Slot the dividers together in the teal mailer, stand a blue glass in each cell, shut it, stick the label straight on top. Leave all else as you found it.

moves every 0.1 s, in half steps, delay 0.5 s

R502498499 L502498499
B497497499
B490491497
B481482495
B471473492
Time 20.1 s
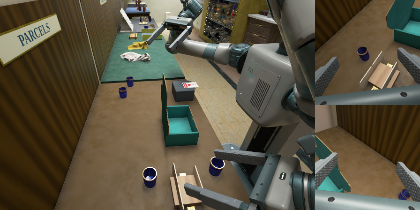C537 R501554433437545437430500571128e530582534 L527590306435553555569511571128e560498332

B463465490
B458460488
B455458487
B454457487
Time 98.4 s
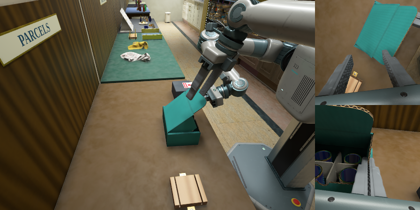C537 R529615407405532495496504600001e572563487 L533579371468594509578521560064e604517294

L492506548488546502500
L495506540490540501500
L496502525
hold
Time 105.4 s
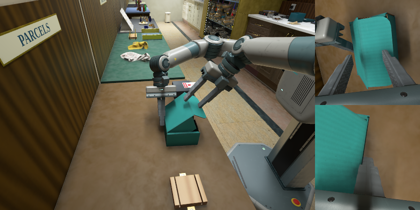C537 R505627384503590456400500493000e571565466 L536598387448585512586551506064e596523300

L497524503500500523500
L506522504
L508516504500500506500
hold
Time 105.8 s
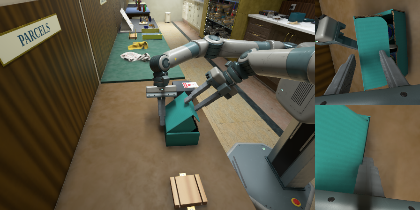C537 R505627384503590456400500493000e571565466 L534601386431572510573569505043e594524300

L503510503498500507500
L507516502498502511500
L510522503497502516500
L510522503498500518500
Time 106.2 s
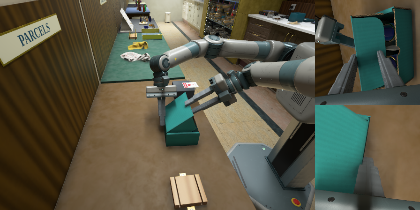C537 R505627384503590456400500493000e571565466 L534605386422562510563577505043e590529302

L510522503498500518500
L510520503500500517500e474530522
L510514503e482522515
L506508504499500504507
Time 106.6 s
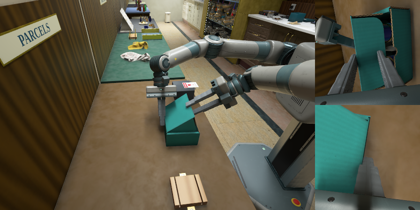C537 R505627384503590456400500493000e571565466 L534607387420559510560580504043e589530303

L505502502501500491500
L508500504503500478500
L510498503503502467500
L511496502504500463500
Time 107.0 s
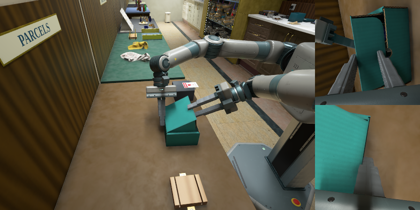C537 R505627384503590456400500493000e571565466 L536610387414551509551586504043e585535306

L511500502504500463500e529468481
L514502503502500465500e523472487
L514510503503502471500e516484490
L514518503503500478500
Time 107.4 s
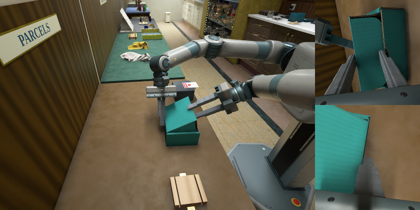C537 R505627384503590456400500493000e571565466 L537611387417556509556583505051e585535306

L510516503502500487500
hold
L503504503
hold
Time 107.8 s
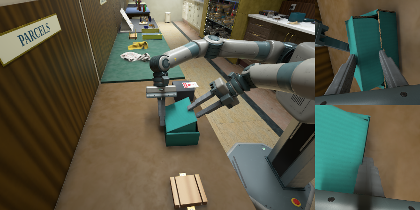C537 R505627384503590456400500493000e571565466 L538611387431571510572569506051e590529303

hold
L505516502501500491500
L510532503501500485500
L511542502501502478500
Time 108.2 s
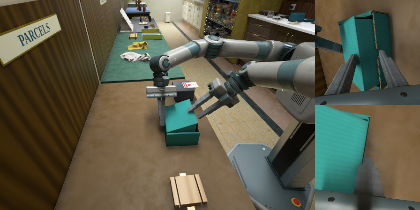C537 R505627384503590456400500493000e571565466 L540613387436576511577564506051e591529302

L510546503500502477500
L507542502501500480500
L505536502502500487500
L503524501
hold
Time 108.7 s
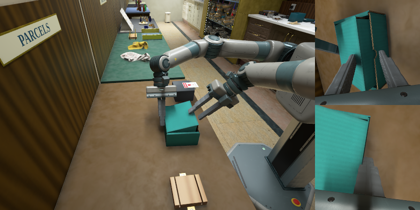C537 R505627384503590456400500493000e571565466 L541616387440579511580560507050e590529302

hold
hold
R494474502 L503480501e507484502
R488446502 L500454500501500496500e518470498
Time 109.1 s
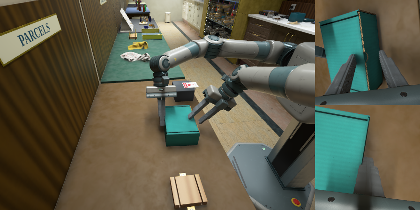C537 R505627384503590456400500493000e571565466 L541623387449585512586551507051e588533302

R494414508499498504500 L488430491503500490500e530466483
R509402518499498509500 L478422485507502485500e533478469
R527418535497498514500 L467436480512502479500e527496463
R539444550493496517500 L464454481513504478500
R547466560492496520526 L464470481513504478460
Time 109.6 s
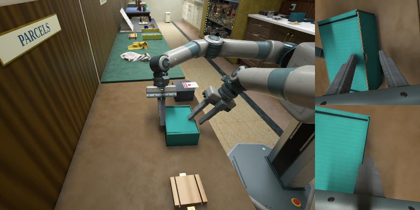C537 R505627384503590456400500493000e571565466 L541623387449585512586551507050e588533301

R557472569490494525500e529462653 L462476477513504476460
R567472580487494530500 L458474472514504474465
R579470591486492533500 L452468466514502469500
R587470601485492535500 L447466464518504466500
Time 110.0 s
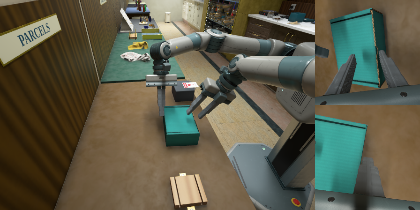C537 R505613387500590456400496492000e572556469 L538612385455588515590544508050e594528297

R588472604486492537500 L443464465519504464500
R592476607486492539500 L442464463519504464500
R591482605486490539500 L451468469517504471500
R594490607486490539500e610522652 L469478479510502481500
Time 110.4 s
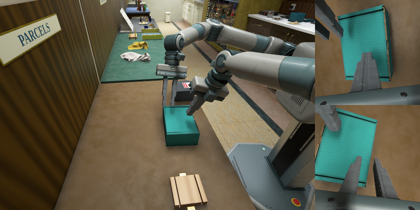C537 R513608397488587451402481490026e577549495 L532607381469592523595530508000e595532293

R594500607486490539500
R595508604484490540500
R594514602484490540500
R591522601486490539500
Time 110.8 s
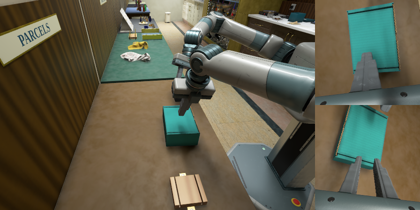C537 R527603414472578444409460489026e590545524 L522602375489594533599509509000e591539293

R591526601486492539500e656592610
R593528600486492539500e670588594
R589526594486492537500e672576576 L502498499
R578522582488492532500
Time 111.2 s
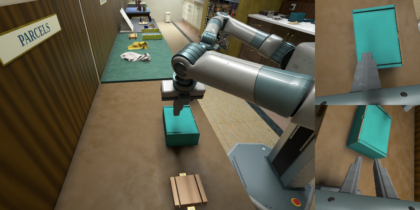C537 R542603432458565436422439489026e609550550 L518599372497593538600500508000e588542295

R568520571491494529500
R554516557494494524500
R536510536495496515500
hold
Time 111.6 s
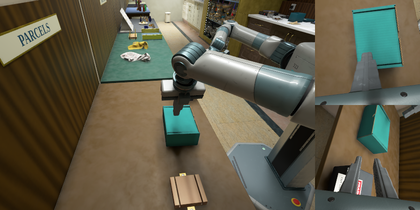C537 R556607449448548429438422491026e635565569 L518599372497593538600500508000e588542296

hold
hold
hold
hold
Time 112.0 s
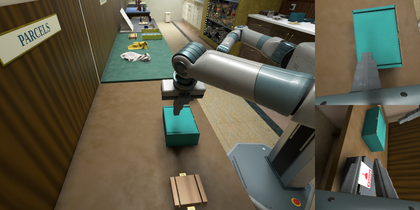C537 R568610462444534425454412494026e661575577 L518599372497593537600500508000e588542296

hold
hold
R501500496 L503498497
hold
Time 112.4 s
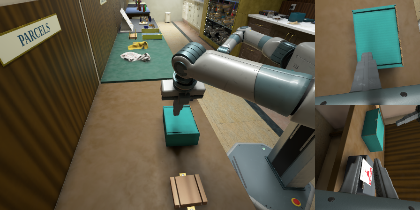C537 R570611465443531424456410495026e665576578 L518599372497593537600500508000e588542296

hold
hold
hold
R488510496501502502500
R474520492
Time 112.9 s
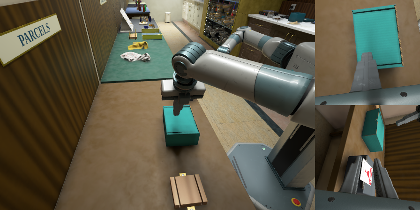C537 R570611464443532424456410495026e665576578 L518599372497593537600500508000e588542296

R464526489
R460524489500502500500
R462518490
R466510493e459502493
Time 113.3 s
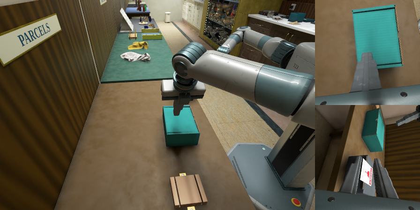C537 R570611464443532424456410495026e665576578 L518599372497593537600500508000e588542295

R466504495e465496491
R469502496e467494491
Re476496494
R489500500
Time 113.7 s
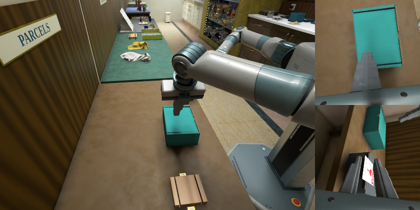C537 R564615463443532424457410495026e658577577 L518599372497593537600500508000e588542295

hold
hold
hold
R501498497500500500474
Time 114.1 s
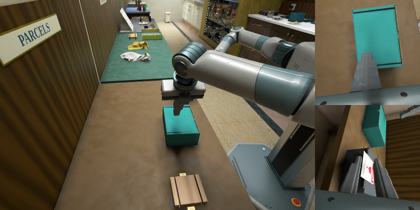C537 R559617462442531425457410496026e652577576 L518599372497593537600500508000e588541295

hold
hold
hold
hold
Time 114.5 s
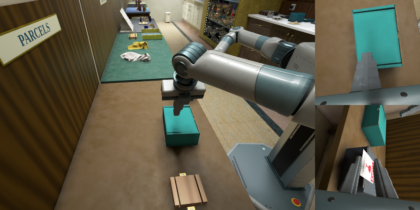C537 R558617462442531425457410496026e651576575 L518599372497593537600500508000e588541295

hold
R504480499
R503460497
R500434489e495466498
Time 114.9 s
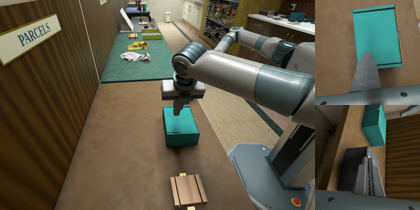C537 R557617462442532425457410496000e651576575 L518599372497593537600500508000e588541295

R496416476e480460492
R486408450500502500500e452466485
R477408425
R469412407
R465414398
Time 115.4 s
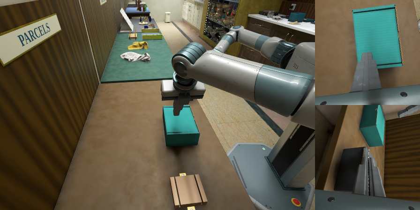C537 R558613462442532425456410496000e651575575 L518599372497593537600500508000e588541295

R464420394
R465428389501502502500e379468435
R463446384e375476424
R462466377e370492409
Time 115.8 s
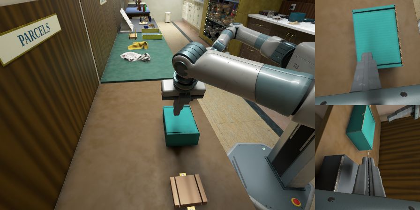C537 R554597452442532425456410495000e641568572 L518599372497593537600500508000e588541295

R462496376498502501500e372514404
R462520377e379532401
R464546383498502501500
R465564391
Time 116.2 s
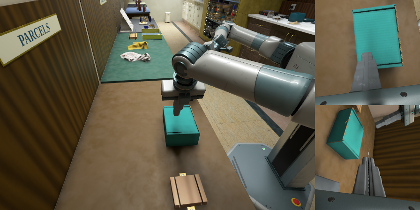C537 R549587436442532426456410495000e626564565 L518599372497593537600500508000e588541295

R467576397
R468582399499502503500e425584404 Le495504504
R471582400e434584398
R472578404
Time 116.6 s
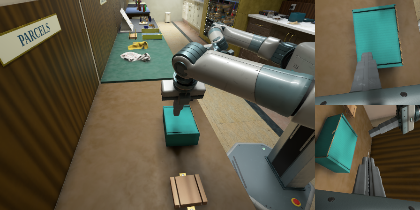C537 R542586416441532426456410496000e605564550 L518599372497593537600500508000e588541295

R480556433500502500500
R492530465
R499508490
hold
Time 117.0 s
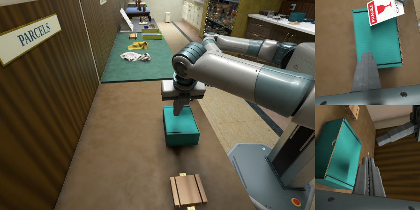C537 R536599398441532426456410496000e590576534 L518599372497593537600500508000e588542295

hold
hold
hold
hold
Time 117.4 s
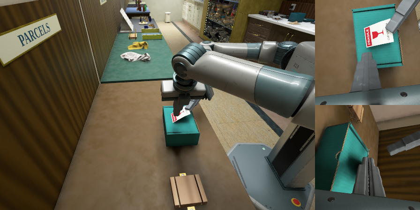C537 R532608387440532427456410497000e583586521 L518600372497593538600500508000e588541295

R501496504
hold
R501498504
hold
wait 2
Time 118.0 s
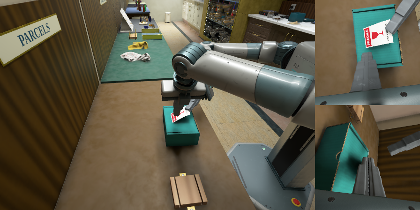C537 R532608387440532427456410497000e583587521 L518599372497593538600500508000e588541295

R504516499500502500500e501534496 L501510521500502500500
R505534496500504500500e503566490 L502520540e480508528
R508544497500504500500e507580489 L499530558500504500500e476510539
R506538500e509572490 L499532562
R507524502e508544497 L501534563500504500500
R506510500 L500536559
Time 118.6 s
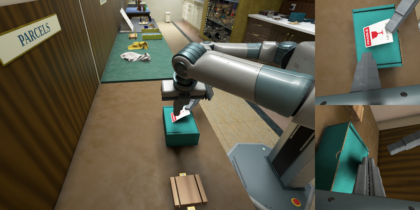C537 R532608388440532427456410497000e583587521 L518599372497593537600500508000e588541295

L501540551
L501544538
L502548525
L502548512
